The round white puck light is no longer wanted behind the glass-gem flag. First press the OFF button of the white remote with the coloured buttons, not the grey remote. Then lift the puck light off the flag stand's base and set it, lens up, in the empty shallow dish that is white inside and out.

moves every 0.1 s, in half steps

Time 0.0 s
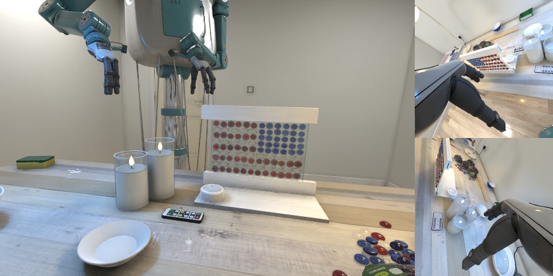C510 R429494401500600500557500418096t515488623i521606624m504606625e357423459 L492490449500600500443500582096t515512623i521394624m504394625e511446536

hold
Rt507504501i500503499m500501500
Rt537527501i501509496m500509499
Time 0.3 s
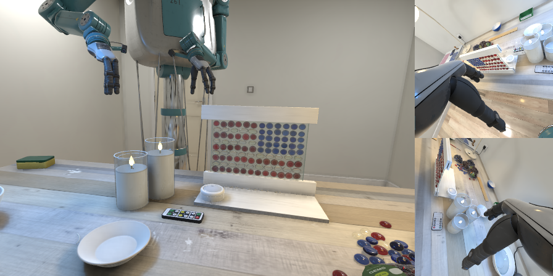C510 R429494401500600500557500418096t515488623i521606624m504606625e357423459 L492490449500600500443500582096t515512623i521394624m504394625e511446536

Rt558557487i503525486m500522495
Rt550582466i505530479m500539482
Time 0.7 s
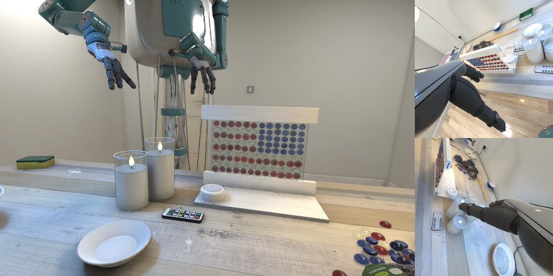C510 R429494401500600500557500418055t579570595i525634607m504644610e357423459 L492490449500600500443500582096t515512623i521394624m504394625e511446536

Ri501506494
Rt487511495i501503497m501500500
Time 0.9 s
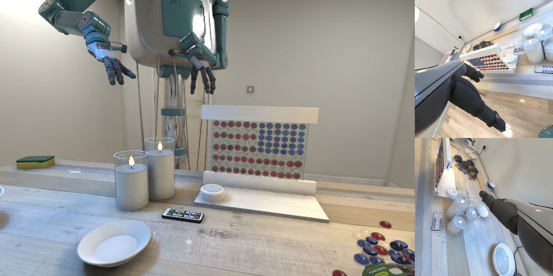C510 R429494401500600500557500418034t566596578i526640601m504651604e357423459 L492490449500600500443500582096t515512623i521394624m504394625e511446536

Rt492499505i501492507m500475517
Rt491489513i502481514m501418516
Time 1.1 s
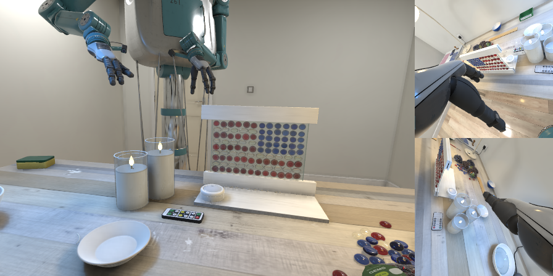C510 R429494401500600500557500418026t558601578i527639603m504645609e357423459 L492490449500600500443500582096t515512623i521394624m504394625e511446535

Rt485482516i502473518m501394476
Rt479482512m501423445
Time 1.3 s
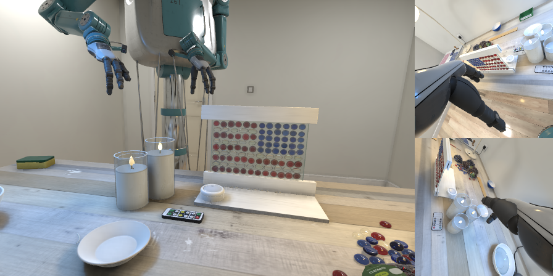C510 R429494401500600500557500418000t550591589i528622615m505570619e357423459 L492490449500600500443500582096t515512623i521394624m504394625e511446535

Rt482487508m501469450
Rt490495501i500495502m500496478
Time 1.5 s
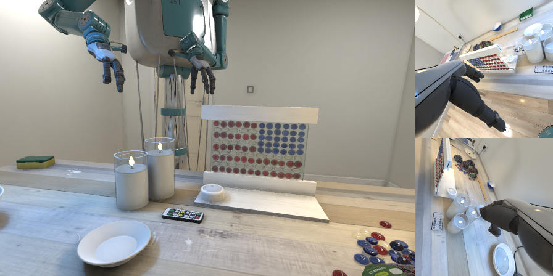C510 R429494401500600500557500418000t536582595i529613620m505540573e357423459 L492490449500600500443500582096t515512623i521394624m504394625e511446535

Rt498497499i500497501m500500493
Rt500498500m500501494
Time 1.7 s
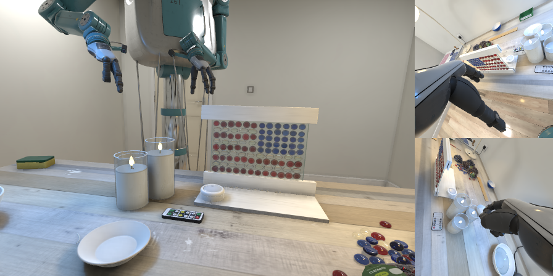C510 R429494401500600500557500418000t533580595i529611621m505539569e357423459 L492490449500600500443500582096t515512623i521394624m504394625e511446535

R509504492500490500500t500498500 L511500495
R521508477500474500500 L528500488
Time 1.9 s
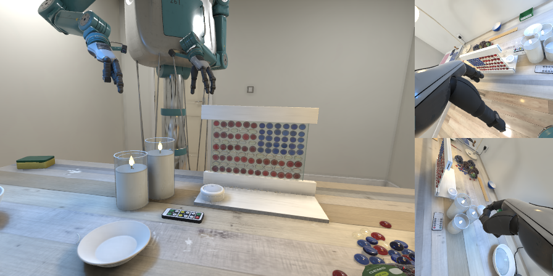C510 R430494401500600500559500419000t533579594i529610621m505540564e357423457 L493490449500600500443500582096t515512623i521394624m504394625e512446535

R534512461501464502500 L543500486
R543516450501460502500 L553500486
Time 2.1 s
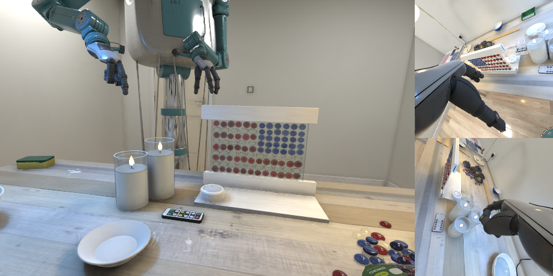C510 R432495398500600500567500426000t533578594i529610621m505540564e359421449 L496490448500600500443500582096t515512623i521394624m504394625e514446535

R550518441500460500500 L560500494
R553518439500462500500 L563500501
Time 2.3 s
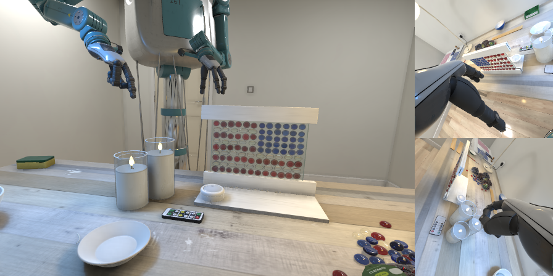C510 R439498391499600500579501439000t533578594i529610621m505540564e363420439 L504490446500600500443500582096t515512623i521394624m504394625e517446535

R555518435500462500500 L567500511
R556520432498460501500 L570500519
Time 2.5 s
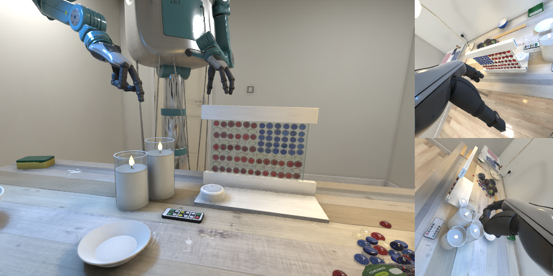C510 R443499386499600500585501447000t533578594i529610621m505540564e370419430 L509490447500600500443500582096t515512623i521394624m504394625e522445537

R557520431498460501500 L570500526e551490533
R562520430500462500500 L566502535e553486540
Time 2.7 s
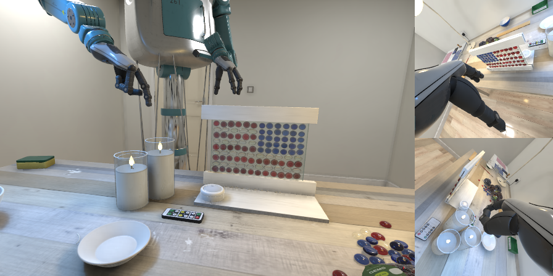C510 R449502379498600499592502460000t533578594i529610621m505540564e379419423 L516490449500600500443500582096t515512623i521394624m504394625e527444540

R560518434500466500500 L561500539
R552516441500472500500 L554500538
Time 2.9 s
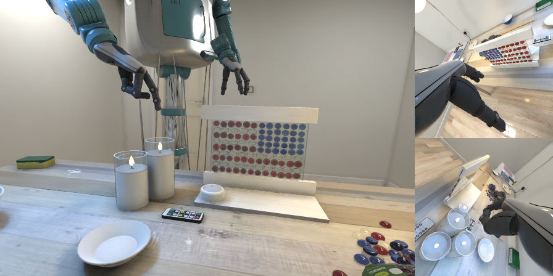C510 R457504370498600499597502476000t533578594i529610621m505540564e391421419 L525490454500600500443500582096t515512623i521394624m504394625e532442545

R534512461498482501500 L538500528
R515506483 L516500513
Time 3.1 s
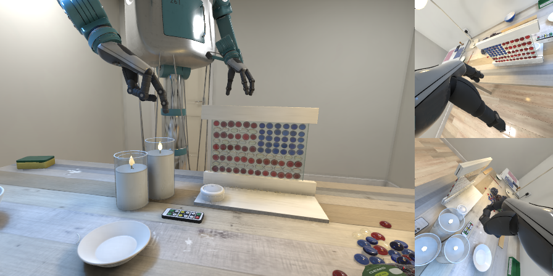C510 R461505365498600499599502483000t533578594i529610621m505540564e402422417 L530490457500600500443500582096t515512623i521394624m504394625e535441549

hold
hold
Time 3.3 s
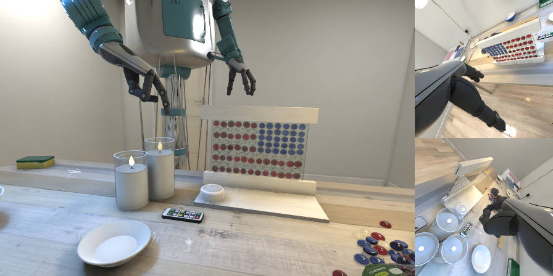C510 R462506364498600499599502484000t533578594i529610621m506540564e403422416 L530490458500600500443500582096t515512623i521394624m504394625e535441549

hold
hold
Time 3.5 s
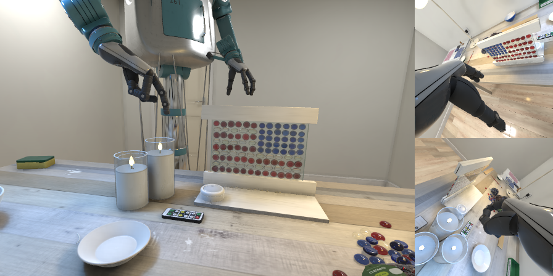C510 R461506364498600499599502484000t533578594i529610621m505540564e403422416 L530490458500600500443500582096t515512623i521394624m504394625e535441549

hold
R498500501
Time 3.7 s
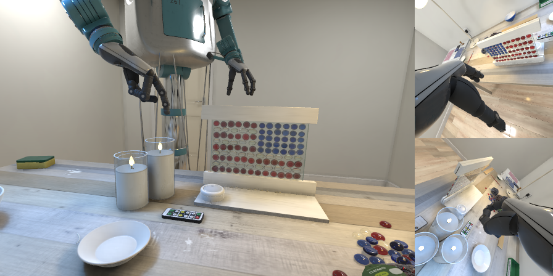C510 R461506364497600499599502484000t533578594i529610621m505540564e403422416 L530490458500600500443500582096t515512623i521394624m504394625e535441549

L500502500
L500506500e496508501
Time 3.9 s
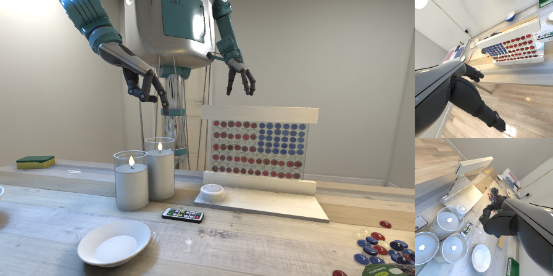C510 R461506364497600499599502484000t533578594i529610621m505540564e403422417 L530490458500600500443500582096t515512623i521394624m504394625e535441549

L500508500e492512503
L500510500e489514502
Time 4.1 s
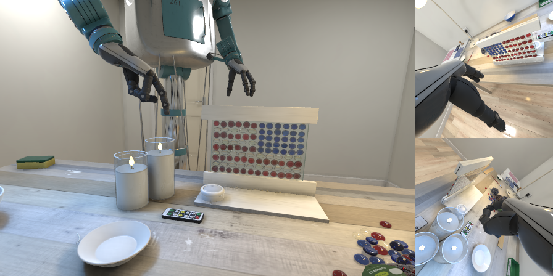C510 R461506365498600499599502484000t533578594i529610621m506540564e402423416 L530491458500600500443500582096t515512623i521394624m504394625e534442549

R499498498e488510501 L500512500e489516502
R500498500e486512500 L500514500e491518501
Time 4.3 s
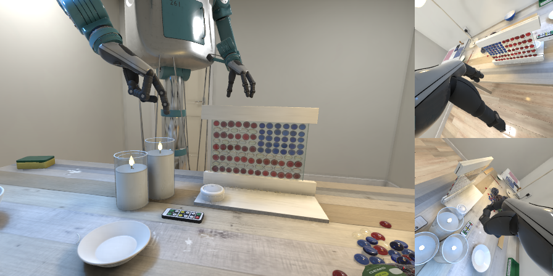C510 R461506364497600498599502484000t533578594i529610621m505540564e401423416 L530492458500600500443500582096t515512623i521394624m504394625e533444550

Re484512498 L500516500e493520500
Re483512497 L500520500e493522500
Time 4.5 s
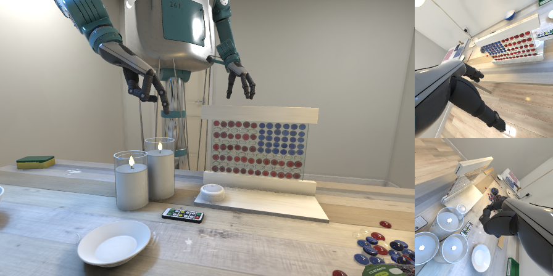C510 R461505365497600498599502484000t533578594i529610621m505540564e399425416 L530494458500600500443500582096t515512623i521394624m504394625e532446550

Re482514495 L500522500e491524501
Re482514495 L500524500e491526501
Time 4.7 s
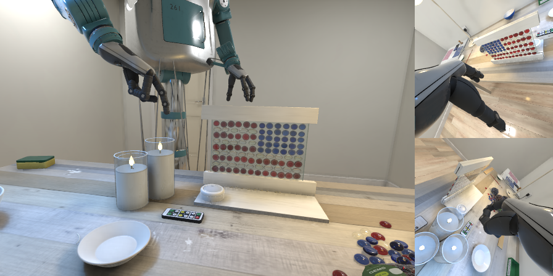C510 R461506365497600499599502484000t533578594i529610621m505540564e397426416 L530497458500600500443500582096t515512623i521394624m504394625e532449550

Re482516495 L500526500e491528501
Re481518493 L500528500e493532500
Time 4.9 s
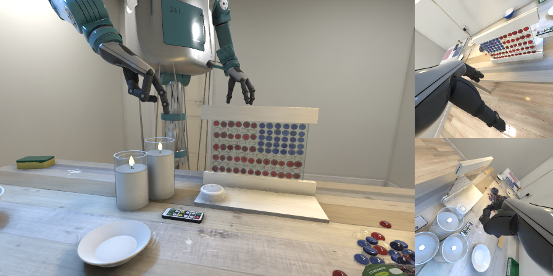C510 R461506364497600498599502484000t533578594i529610621m505540564e395428415 L530499458500600500443500582096t515512623i521394624m504394625e531451550

Re479518494 L500530500e493534500
Re481518493 L500532500e493534500
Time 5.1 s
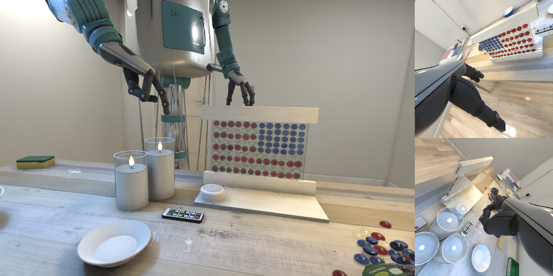C510 R461506364497600498599502483000t533578594i529610621m505540564e393430414 L530502458500600500443500582096t515512623i521394624m504394625e530455550

Re481520493 L500534500e493536500
Re481520493 L500536500e494538502
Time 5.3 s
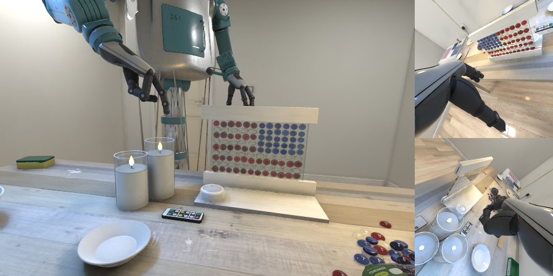C510 R461505364497600498599502483000t533578594i529610621m506540564e391432414 L530506458500600500443500582096t515512623i521394624m504394625e529459550

Re481522493 L500538500e492540503
R500498500502500499500e481522493 L500538500e491542501
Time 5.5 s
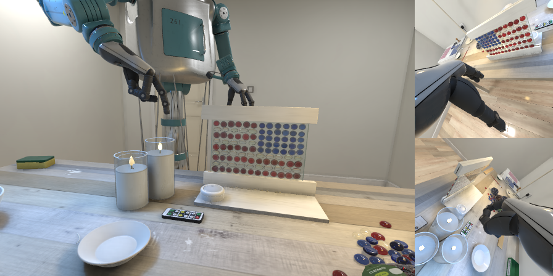C510 R461506365497600498599502484000t533578594i529610621m505540564e389434413 L530510458500600500443500582096t515512623i521394624m504394625e528463550

Re481524493 L500540500e493544500
Re483524492 L500542500e494544502
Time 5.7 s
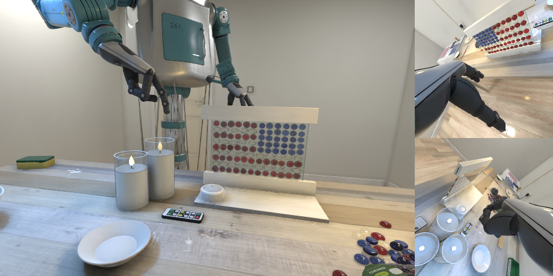C510 R461505364498600499599502483000t533578594i529610621m505540564e387437412 L530515458500600500443500582096t515512623i521394624m504394625e528468550

Re483524492 L500544500e494544502
Re485524491 L500544500e493544500
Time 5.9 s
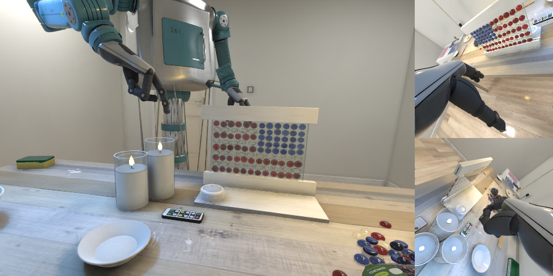C510 R461505364498600499599502483000t533578594i529610621m505540564e386439411 L530519458500600500443500582096t515512623i521394624m504394625e527472551

Re486526493 L500546500e493544500
Re486526493 L500546500e491544501
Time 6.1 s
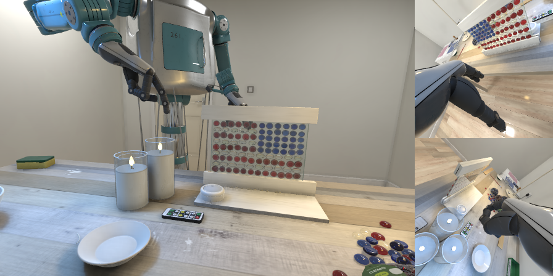C510 R461505365498600499599502483000t533578594i529610621m505540564e384442410 L530523458500600500443500582096t515512623i521394624m504394625e526477551

Re487524492 L500546500e491544501
Re487524492 L500548500e493544500
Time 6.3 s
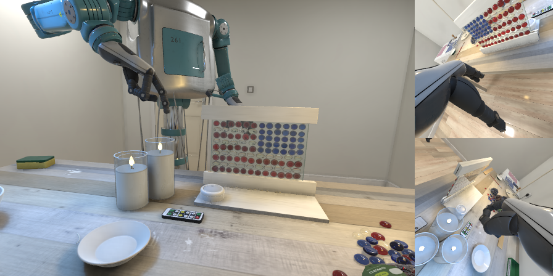C510 R461505364498600499599502483000t533578594i529610621m505540564e383445410 L530529458500600500443500582096t515512623i521394624m504394625e525482551

Re488526493 L500548500e493544500
R500500500500500500500e490526492 L500546500e493544500
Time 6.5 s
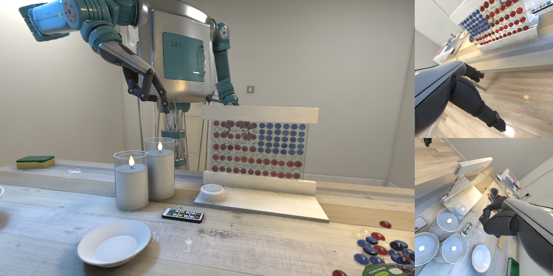C510 R461505364498600499599502483000t533578594i529610621m505540564e381447409 L530534458500600500443500582096t515512623i521394624m504394625e525487551

Re490526492 L500544500e493544500
Re490526492 L500544500e496544501
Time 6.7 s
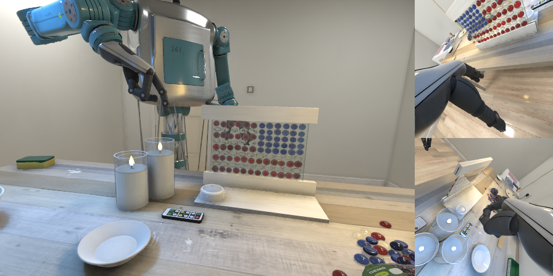C510 R461505364498600499599502483000t533578594i529610621m506540564e380450408 L530539458500600500443500582096t515512623i521394624m504394625e524491551

Re492526491 L500544500e496544501
Re492526491 L500542500e496544501
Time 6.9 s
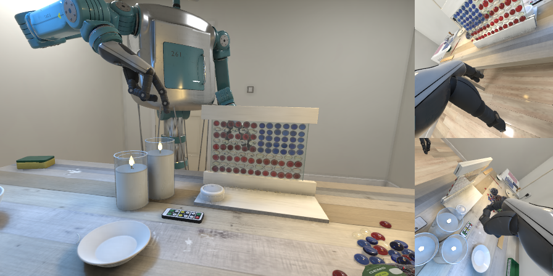C510 R461505364498600499599502483000t533578594i529610621m505540564e379453407 L530544458500600500443500582096t515512623i521394624m504394625e523496551

Re494526492 L500544500e493544500
Re494526492 L500542500e493542500
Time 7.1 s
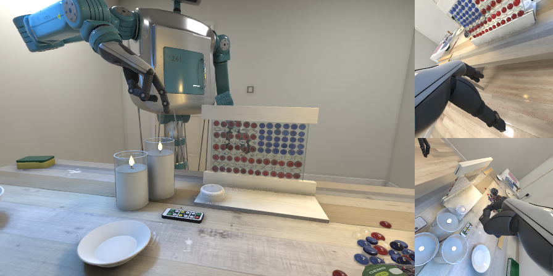C510 R461505364498600499599502483000t533578594i529610621m506540564e379456406 L530548458500600500443500582096t515512623i521394624m504394625e523501551

Re494526492 L500542500e494542499
Re494526492 L500542500e496542501
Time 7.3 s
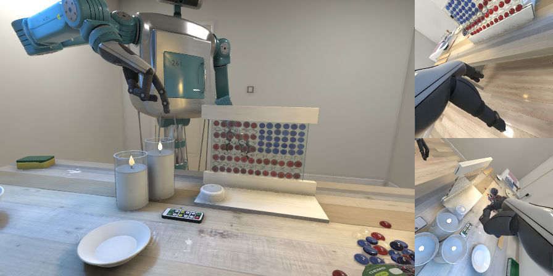C510 R461505364498600499599502483000t533578594i529610621m506540564e378458405 L530552458500600500443500582096t515512623i521394624m504394625e522505551

Re496528491 L500542500e494542499
Re496528491 L500542500e494542499
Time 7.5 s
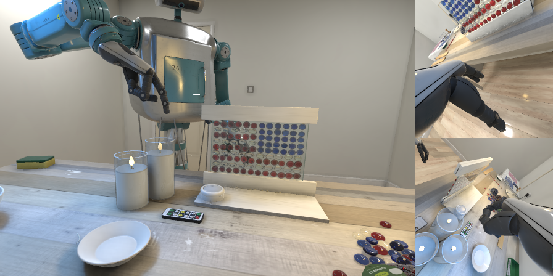C510 R461505365498600499599502483000t533578594i529610621m505540564e378461404 L530557458500600500443500582096t515512623i521394624m504394625e522510551

Re496528491 L500542500e494542499
Re496528491 L500542500e493542500
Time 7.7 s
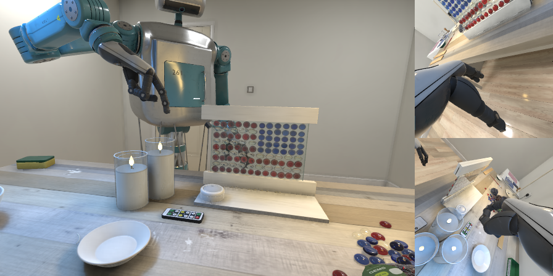C510 R461505365498600499599502483000t533578594i529610621m505540564e377464403 L530562458500600500443500582096t515512623i521394624m504394625e521514551

Re499528491 L500542500e493542500
Re499528491 L500542500e494542499
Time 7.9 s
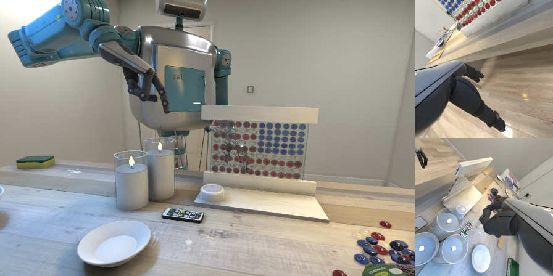C510 R461505365498600499599502483000t533578594i529610621m505540564e377467402 L530566458500600500443500582096t515512623i521394624m504394625e520519551

R500502500e501528490 L500542500e494542499
Re501528490 L500540500e493542500
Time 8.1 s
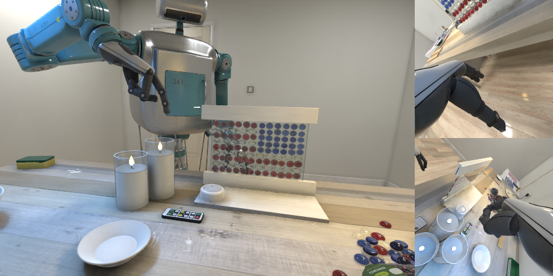C510 R461505365498600499599502483000t533578594i529610621m505540564e377470401 L530571458500600500443500582096t515512623i521394624m504394625e520523551

Re501528490 L500536500e493542500
Re502530489 L500534500e494542499
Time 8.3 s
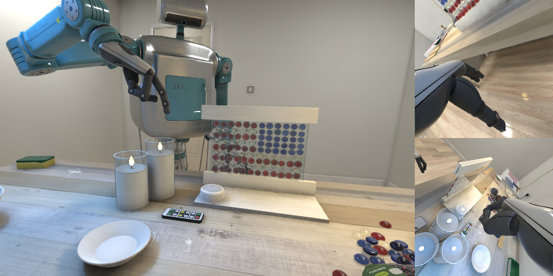C510 R461505364498600499599501483000t533578594i529610621m505540564e377473400 L530575458500600500443500582096t515512623i521394624m504394625e519527551

Re502528489 L500534500e494538499
Re503524491 L500532500e494532499
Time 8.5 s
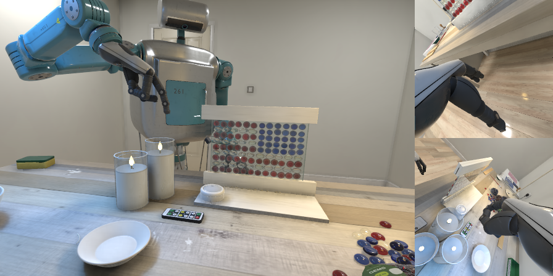C510 R461505364498600499599502483000t533578594i529610621m505540564e377476399 L530578458500600500443500582096t515512623i521394624m504394625e518532551

Re503522491 L500530500e493528500
Re504520492 L498528501e493526500
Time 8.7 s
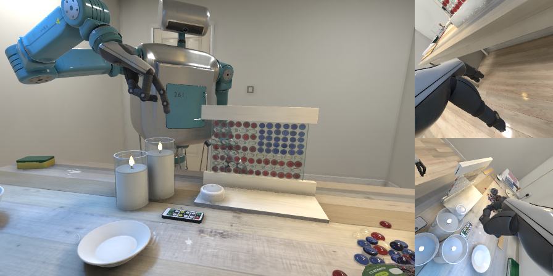C510 R461505365498600499599502483000t533578594i529610621m505540564e378478398 L530581458500600500443500582096t515512623i521394624m504394625e518535551

Re503518493 L500526500e493524500
Re503518493 L500522500e493522500
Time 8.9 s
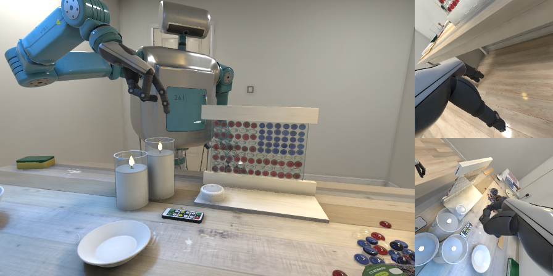C510 R461505364498600499599502483000t533578594i529610621m505540564e378480397 L530584458500600500443500582096t515512623i521394624m504394625e517537551

R500502500e503516493 L500520500e493518500
Re503514493 L500518500e494516499
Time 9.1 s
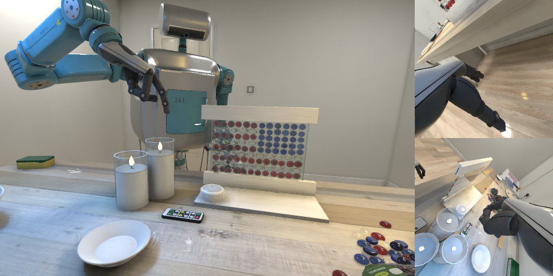C510 R461505365498600499599502483000t533578594i529610621m506540564e378482396 L530586458500600500443500582096t515512623i521394624m504394625e516539551

Re502512496 L500516500e494514499
L500516500e493512500
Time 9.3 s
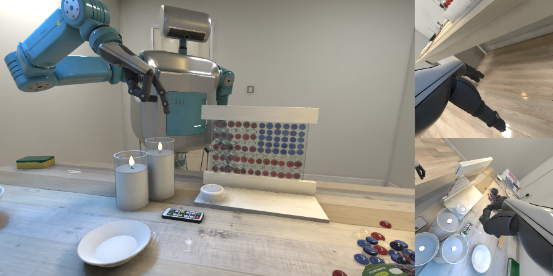C510 R461506365498600499599502483000t533578594i529610621m505540564e379483396 L530588458500600500443500582096t515512623i521394624m504394625e516541551

L500512500e493510500
R500502500 L500510500e492508498
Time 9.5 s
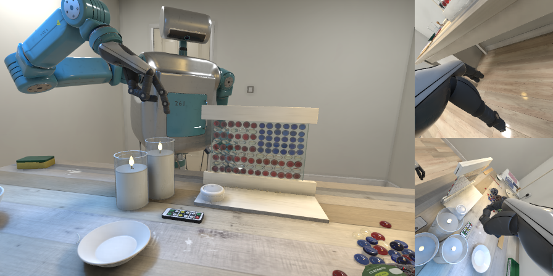C510 R461505364498600499599502483000t533578594i529610621m505540564e379484396 L530589458500600500443500582096t515512623i521394624m504394625e515542551

L500506500e492506498
Le493502500
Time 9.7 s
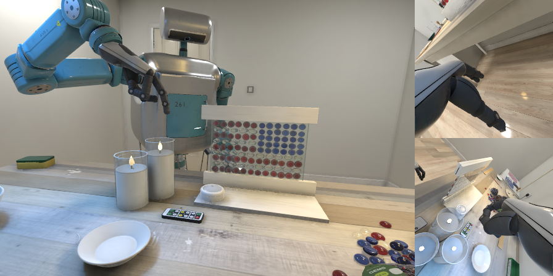C510 R461506364498600499599502483000t533578594i529610621m505540564e379485395 L530590458500600500443500582096t515512623i521394624m504394625e514543551

hold
hold
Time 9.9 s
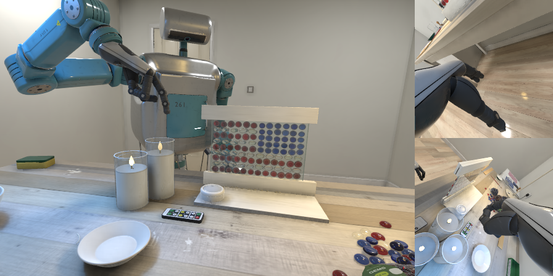C510 R461505365498600499599502483000t533578594i529610621m505540564e379485395 L530590458500600500443500582096t515512623i521394624m504394625e514543551

hold
R514516486500486500500
